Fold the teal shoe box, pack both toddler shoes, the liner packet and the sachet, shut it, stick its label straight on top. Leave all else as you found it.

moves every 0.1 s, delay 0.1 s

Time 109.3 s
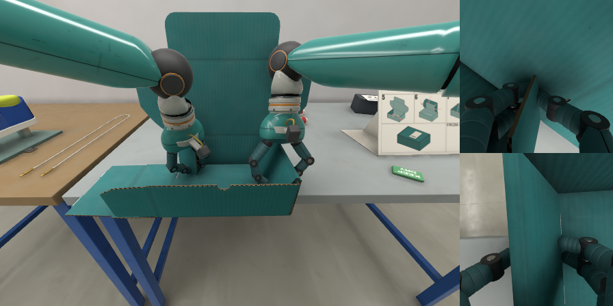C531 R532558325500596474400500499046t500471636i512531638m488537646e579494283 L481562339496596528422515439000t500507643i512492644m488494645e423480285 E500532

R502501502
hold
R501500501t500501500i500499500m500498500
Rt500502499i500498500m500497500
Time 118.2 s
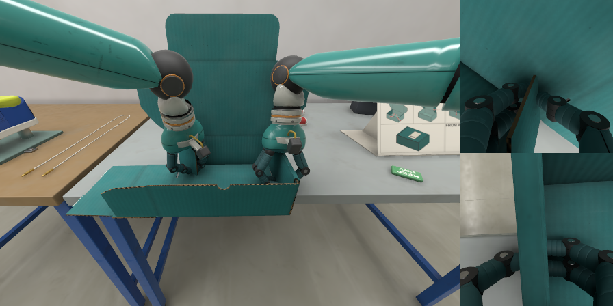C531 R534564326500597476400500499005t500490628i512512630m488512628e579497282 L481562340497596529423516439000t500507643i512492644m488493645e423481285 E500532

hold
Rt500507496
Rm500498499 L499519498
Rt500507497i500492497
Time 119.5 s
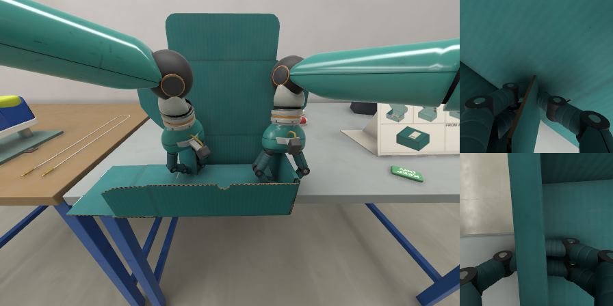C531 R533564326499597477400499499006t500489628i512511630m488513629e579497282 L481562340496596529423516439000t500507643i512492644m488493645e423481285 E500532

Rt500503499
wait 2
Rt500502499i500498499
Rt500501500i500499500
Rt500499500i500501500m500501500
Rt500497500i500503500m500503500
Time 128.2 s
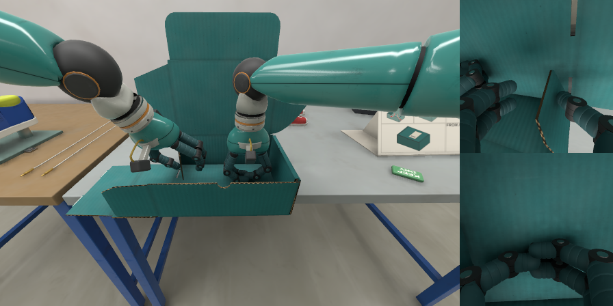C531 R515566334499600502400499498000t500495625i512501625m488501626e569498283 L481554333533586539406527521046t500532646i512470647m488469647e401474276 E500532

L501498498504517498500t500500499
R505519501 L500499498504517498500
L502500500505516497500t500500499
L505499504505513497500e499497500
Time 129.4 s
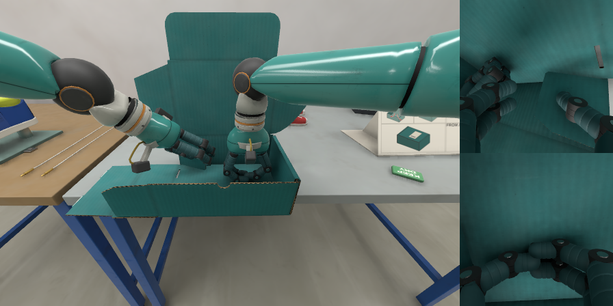C531 R515566334499600502400499498000t500495625i512501625m488501626e569498283 L488551336554573541421526556046t500532645i512470647m488469647e400475274 E500532

L468502493496503510500
L465500499497502507500
L470489503498499500500
L478477503497496493500
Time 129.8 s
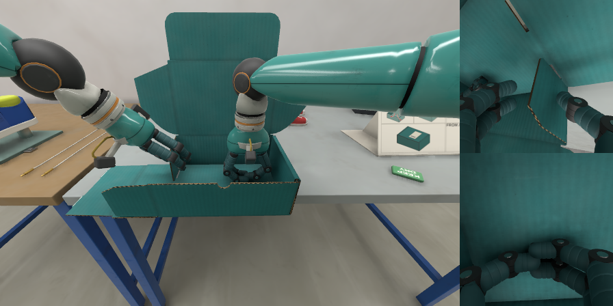C531 R515566334499600502400499498000t500495625i512501625m488501626e569498283 L472550333545582536420519557046t500532645i512470647m488469647e395467272 E500532

L486468502496494489500e482484483
L491467500495492488500e484485483
L492477496492490491500
L492491491489488494500
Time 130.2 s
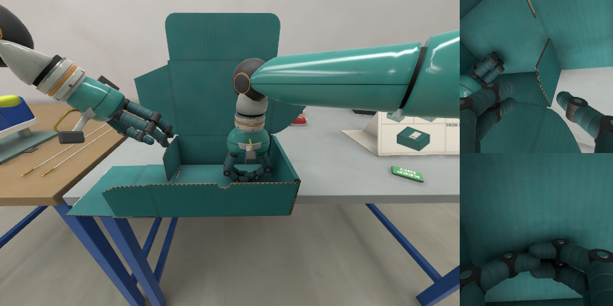C531 R515566334499600502400499498000t500495625i512501625m488501626e569498283 L467538332553577536419533549046t500532645i512470647m488469647e387460264 E500532

L492497489489487495500
L492499489489487496500
L495501494493492498500
hold
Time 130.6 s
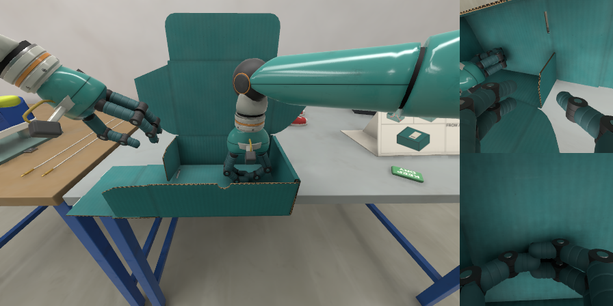C531 R515566334499600502400499498000t500495625i512501625m488501626e569498283 L463534326552578534415546525046t500532645i512470647m488469647e383457259 E500532

hold
hold
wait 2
L501502504
hold
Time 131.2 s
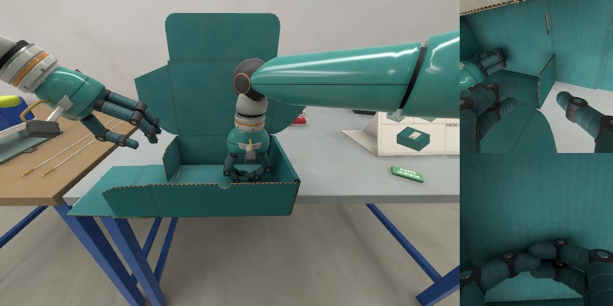C531 R515566334499600502400499498000t500495625i512501625m488501626e569498283 L463534326552578534415546524046t500532645i512470647m488469647e383457259 E500532

hold
L500502503
hold
L500502502499500500500
L497501498495496498500
L493500492491490496500
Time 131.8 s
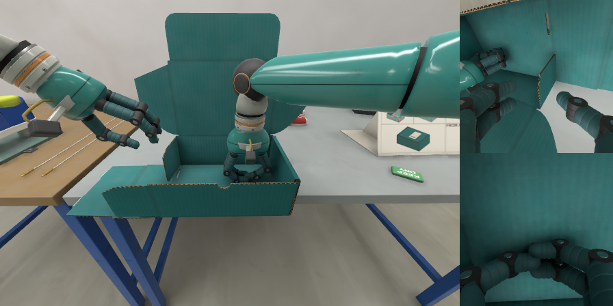C531 R515566334499600502400499498000t500495625i512501625m488501626e569498283 L463534326552579533415547523046t500532645i512470647m488469647e383457259 E500532

L492499488489487496500
L492498488488487496500
L491499488488487495500
L491500485489487495500
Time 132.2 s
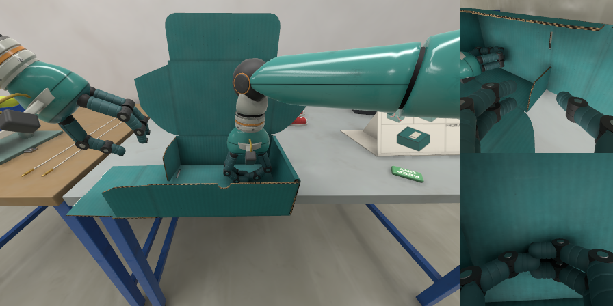C531 R515566334499600502400499498000t500495625i512501625m488501626e569498283 L459533321551580531415553501046t500532645i512470647m488469647e381455255 E500532

L489505478489487495500
L487510471489487495500
L487514468489486494500e489495479
L489516469489486494500
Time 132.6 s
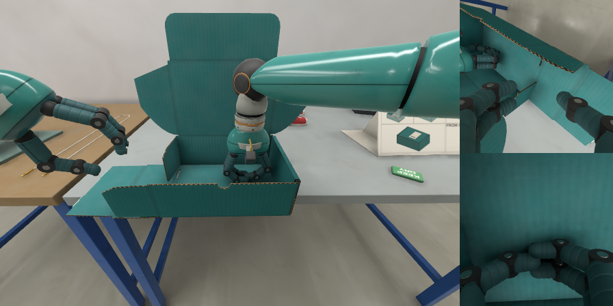C531 R515566334499600502400499498000t500495625i512501625m488501626e569498283 L453535308551581528424558472046t500532645i512470647m488469647e376453247 E500532

L497521479489487494500
L506528491489488494500
R505518501 L515526502490492495500
L521518510491496497500
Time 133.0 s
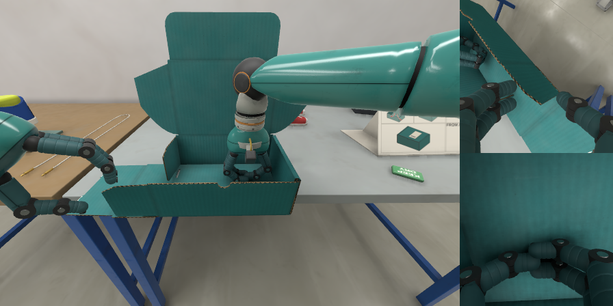C531 R515566334499600502400499498000t500495625i512501625m488500626e569498283 L454545300554580525437558449046t500532645i512470647m488469647e374454244 E500532

L520512516493501498500
L516509520494505499500
L512507525496510500500
L508502529499514500500
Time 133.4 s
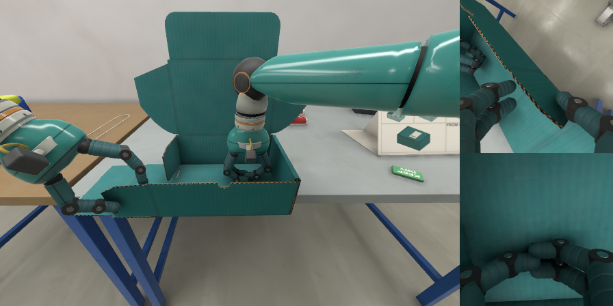C531 R515566334499600502400499498000t500495625i512501625m488500626e569498283 L462549306557581515437555445047t500532645i512469647m488469647e379461255 E500532

L510500529501515500500
L515500527501514501500e521510523
L520500523500512502500
L525500519500511501500t500498500
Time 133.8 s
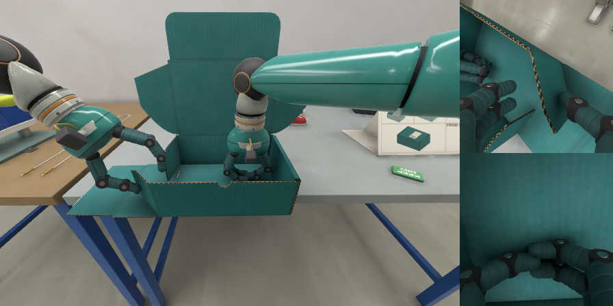C531 R515566334499600502400499498000t500495625i512501625m488500626e569498283 L466549316558581504427554459047t500533645i512469647m488469647e387468264 E500532

L527502512499510500500
L528502506498509501500
L528502499498509501500
L527502494498509500500t500497500
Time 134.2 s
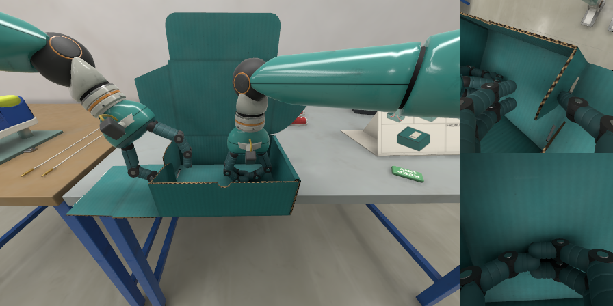C531 R515566334499600502400499498000t500495625i512501625m488500626e569498283 L479549320556582493420552471047t500533645i512469647m488469647e397472273 E500532

L523502489498508500500e513501509
L520503486498506500500e509499507
L515503486e504499503
L508502490499501500500
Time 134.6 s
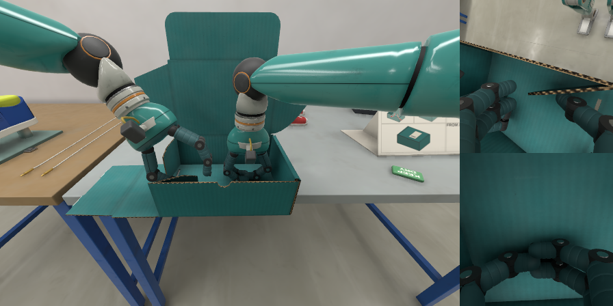C531 R515566334499600502400499498000t500495625i512501625m488500626e569498283 L489549314555582485417552479045t500531645i512469647m488469647e403472277 E500532

L500501500500500500500
L493502509501499500500
L486501519503498500500
L480501525505497501500t500501500
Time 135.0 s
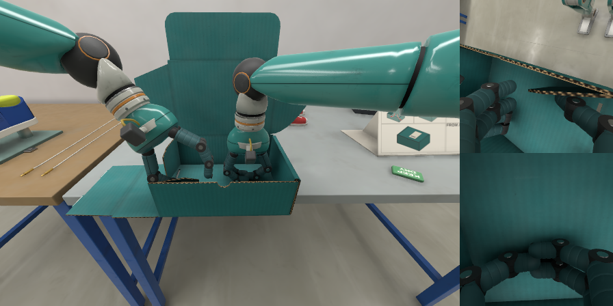C531 R515566334499600502400499498000t500495625i512501625m488500626e569498283 L488549314555582486417552480044t500530645i512469647m488469647e403472277 E500532

L473501519504497501500
L468501507t500502500e483496489
L465501497e478494485
L464501490e475494480
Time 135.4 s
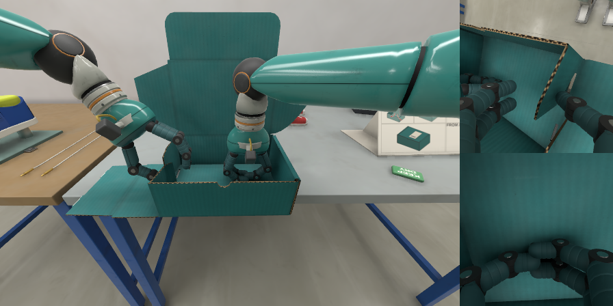C531 R515566334499600502400499498000t500495625i512501625m488500626e569498283 L475549320555583492417552479046t500531645i512469647m488469647e398471273 E500532

L470496486501496497500e471493474
L477489486503490493500e468490468
L482485486503487491500
L485483487503486491500
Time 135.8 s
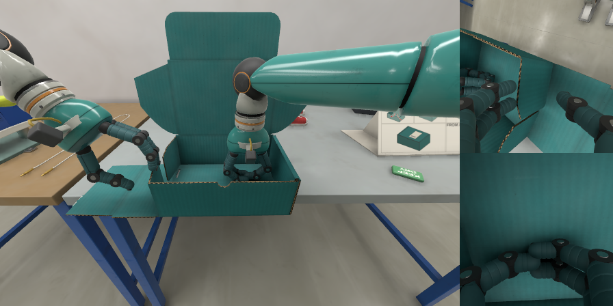C531 R515566334499600502400499498000t500495625i512501625m488500626e569498283 L463545313561579501424559473046t500532645i512469647m488469647e385468262 E500532

L486483487504485491500
L486483488504486491500
L490489492502491493500
hold
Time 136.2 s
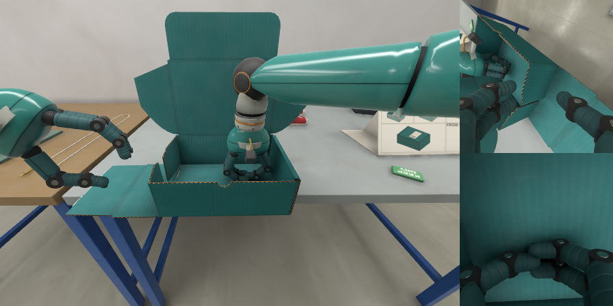C531 R515566334499600502400499498000t500495625i512501625m488500626e569498283 L457537307569570519439570463046t500532645i512469647m488469647e374462246 E500532

hold
hold
R505518500
Lt500504502i500495502m500496501
Lt500516504i500483503m500483503
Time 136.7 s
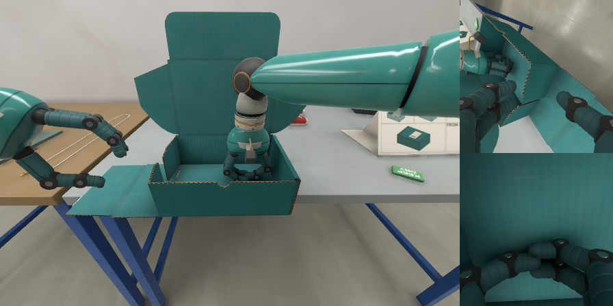C531 R515566334499600502400499498000t500495625i512501625m488500626e569498283 L456536306570569520441571462046t500532645i512469647m488469647e373462243 E500532

Lt500528503i500468502m500471502
Lt500538498i500465499m500468499
Lt500528497i500475498m500472497
Li500484497m500482497
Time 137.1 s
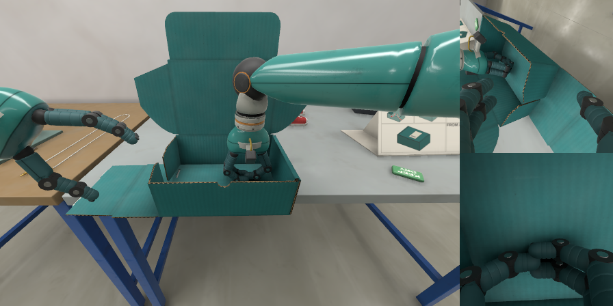C531 R515566334499600502400499498000t500495625i512501625m488500626e569498283 L456536306570569520441571462109t500564648i512437649m488439649e373462243 E500532

Lt500507498i500493498
Rt500503501m500499502
L500502502t500499499i500501499m500502499
L497510495499497495500t500495500i500504500m500505500
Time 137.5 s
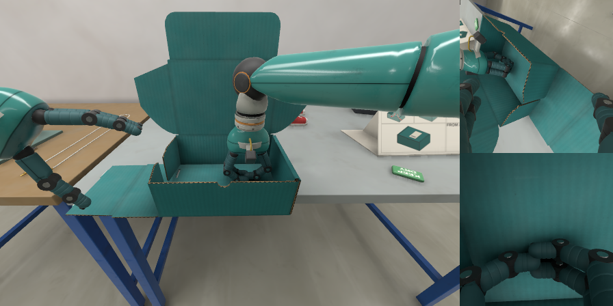C531 R515566334499600502400499498000t500495625i512501625m488501626e569498283 L456536306570569520441571462126t500575646i512427647m488426647e373462243 E500532

L494521487497493488500i500505500
L491528482496491485500t500495500i500505500m500505500
L490528482496491485500t500496500i500504500m500504500
L491527483496491485500i500504500m500504500
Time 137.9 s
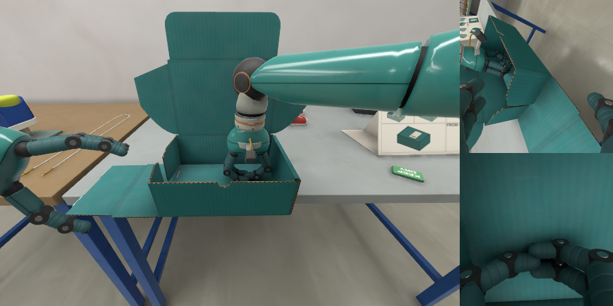C531 R515566334499600502400499498000t500495625i512501625m488501626e569498283 L454543301577559524455577455121t500570646i512432647m488431647e370470236 E500532

L492527483496491485500t500498500i500500499m500500499
L492528482496491486500t500493502i500506501m500506501e500543462
L492528482497491486500t500498500i500502500m500502500e504547457
L493527484497492486500t500497499i500505500m500505500e509545461
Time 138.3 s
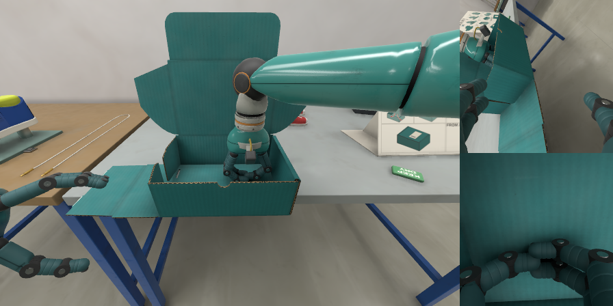C531 R515566334499600502400499498000t500495625i512501625m488501626e569498283 L450556291586540533483582445110t500564647i512437647m488436647e368487222 E500532

L496527488497493488500m500503499e513542468
L501525494498495490500t500498499i500503499m500504499e516538477
L505524497499497492500t500497500i500503500m500503500e518536484
L507523500499497493500t500496500e520534488
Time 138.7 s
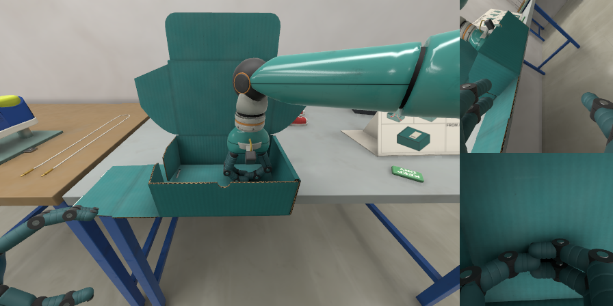C531 R515566334499600502400499498000t500495625i512501625m488501626e569498283 L449565287588527540502581442105t500562645i512441647m488441646e374505208 E500532

L507523501499497493500t500495501i500504501m500505501e522532490
L507523503500497491500t500501500i500501500m500501500e527534492
L507525505500497488500t500496500i500504500m500505500e533537496
L508522509499497487500t500491500e536535503
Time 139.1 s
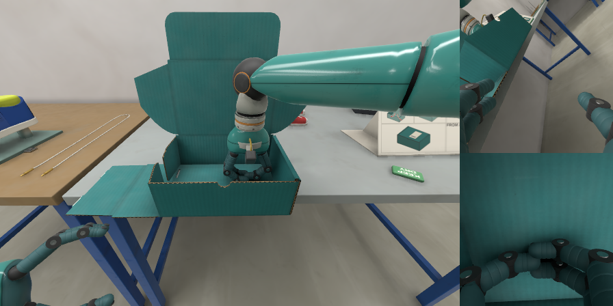C531 R515566334499600502400499498000t500495624i512501625m488501626e569498283 L452575286589516544514580442097t500558646i512444647m488444647e384520203 E500532

L508516515499496487500i500504500m500504500e535530509
L506509521500496488500t500498500i500504500m500505500e534525515
L505505526500497488500t500499500i500504500m500505500e533521519
R505519500 L504499528500497490500t500501500i500504500m500505500e529516521
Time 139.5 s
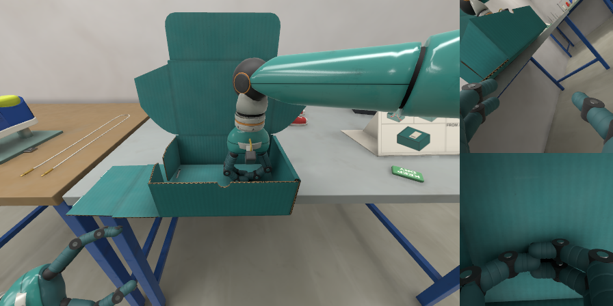C531 R515566334499600502400499498000t500495625i512501625m488501626e569498283 L456581293587496548535574443086t500551646i512448647m488449647e400534207 E500532

L503498525500498493500t500498500i500504500m500505500e522510519
L499490519501500500500t500497500i500504500m500503500e507503509
R505518500 L494483510502503507500t500496500i500503500e491496496
L494477506505503510500e484493490
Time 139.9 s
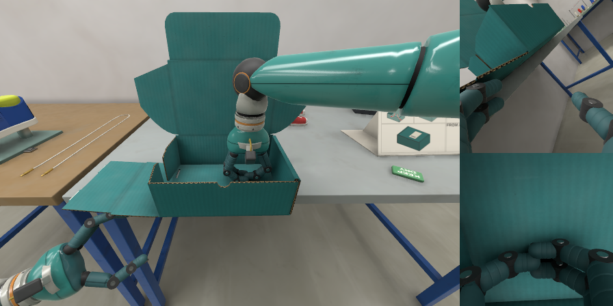C531 R515566334499600502400499498000t500495624i512501625m488501626e569498283 L456578302587490549540573444079t500550646i512454647m488454647e409539214 E500532

L498474505509502510500t500494500i500504500m500506500
L501474506511503510500t500487499i500509499m500511499
L502476506511505511500t500484499i500510499m500514499
L504478507511506511500t500480497i500513496m500517494
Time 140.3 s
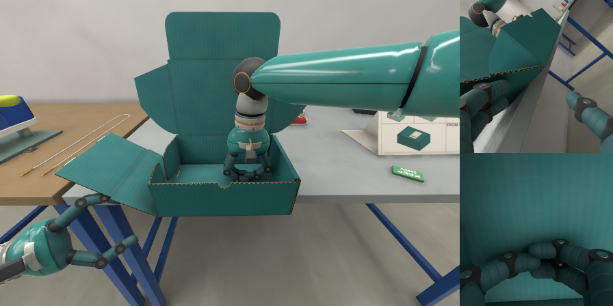C531 R515566334499600502400499498000t500495624i512501625m488501626e569498283 L455568304589497545527584452067t500544646i512461647m488459647e402535211 E500532

L507479508510507510500t500479495i500515495m500517492
L508480510509508508500
L509481512508508506500t500492498i500504497m500505497
L512482513507508504500t500501500i500497498m500498500
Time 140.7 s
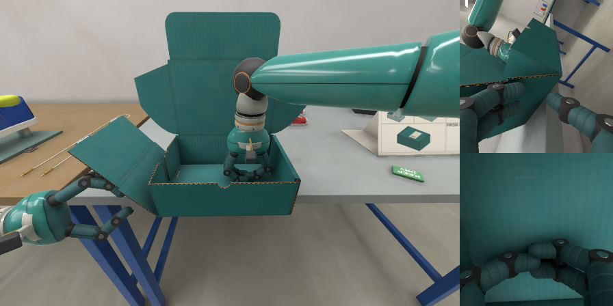C531 R515566334499600502400499498000t500495624i512501625m488500626e569498283 L457557307594505534507594466022t500519641i512481641m488479639e397531215 E500532

L514483513508509504500t500522499i500481498m500484500e497492525
L517484515509510504500t500522498i500475499m500483501
L519485516510510503500t500518499i500476501
L518489514508509504500t500507498i500486501m500492501
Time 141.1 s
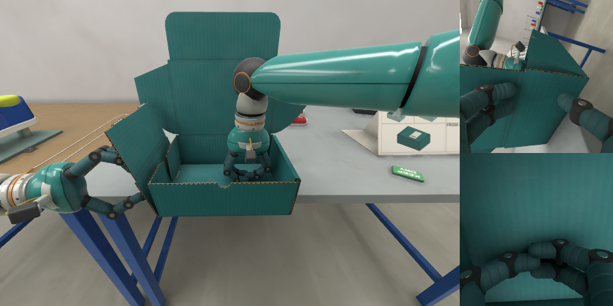C531 R515566334499600502400499498000t500495624i512501625m488500626e569498283 L464549312597507521498598479054t500536640i512465638m488466639e396528226 E500532

L516494510506507507500t500502499i500495500m500498499
L512496507503505511500t500500502i500504500m500500499
L509498506501505516500t500502501m500500499
L508500505500504518500t500499499
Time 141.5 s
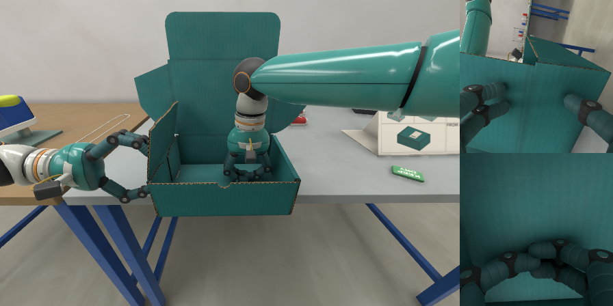C531 R515566334499600502400499498000t500495624i512501625m488500626e569498283 L470546315598518512483598488063t500540640i512459638m488462639e397525235 E500532

L508503505499504518500t500499497i500504499m500501498
L509505505499504518500t500498499i500503500m500501500
L508506505498503518500t500494499i500506499m500505500
L507508504497503518500t500489497i500510498m500508499
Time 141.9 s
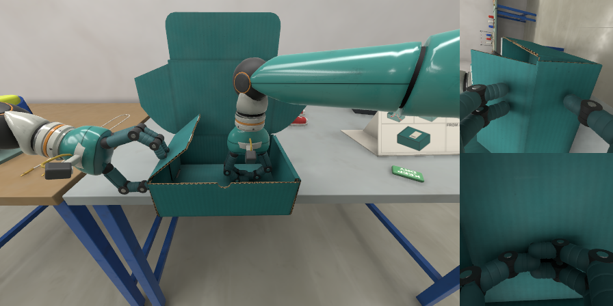C531 R515566334499600502400499498000t500495624i512501625m488500626e569498283 L473547316590544506457590490060t500539639i512462638m488463637e393517243 E500532

L508508504497502519500i500508498e498479521
L507508504498501519500t500498499i500502499m500503499e499479520
L507508504499500518500t500502500i500498500e501482519
L507509504499500518500t500502500i500498500
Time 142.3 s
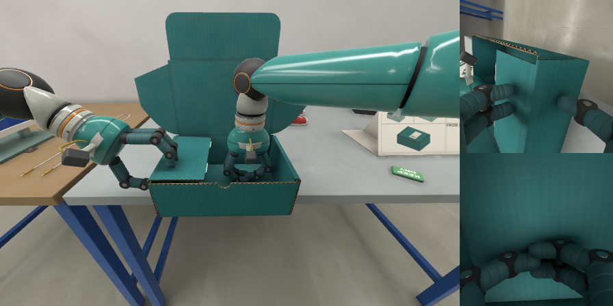C531 R515566334499600502400499498000t500495624i512501625m488500626e569498283 L475549317575566503434575490047t500532636i512469636m488467636e392508251 E500532

L507510504499500518500t500501499i500500499m500501499
L506509505499501518500t500499499i500501498
L505509505499501518500t500498498m500502498
L504509506499501518500i500501498
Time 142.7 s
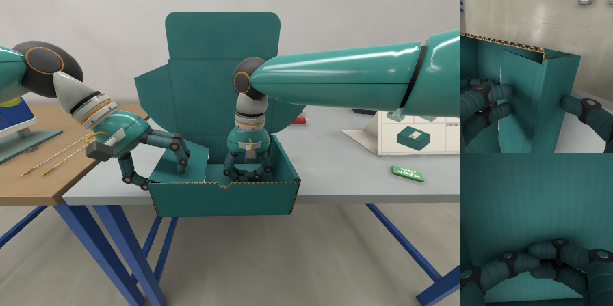C531 R515566334499600502400499498000t500495624i512501625m488501626e569498283 L477552318554584502416554490050t500534636i512468635m488466635e395501260 E500532

L503510506499502517500
L501511507499502516500m500502499
L500511506499502514500t500499499i500501499
L499511506500502513500m500503499
